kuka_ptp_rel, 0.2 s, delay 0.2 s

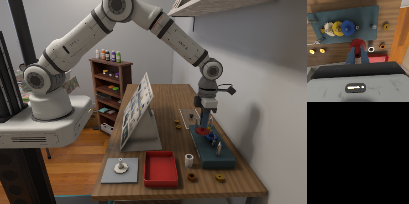R joints 7 47 81 0 52 -6, 687 -76 961, 0 1 -100, -2 -100 -1, 15. Torso joints 568. Base. Camera 459 -706 1324, 4 92 -39, 100 -4 1

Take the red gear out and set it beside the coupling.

PTP_REL {A1 0.07, A2 2.18, A3 3.39, A4 0.05, A5 -5.60, A6 -0.14}
GRIP(0.0)
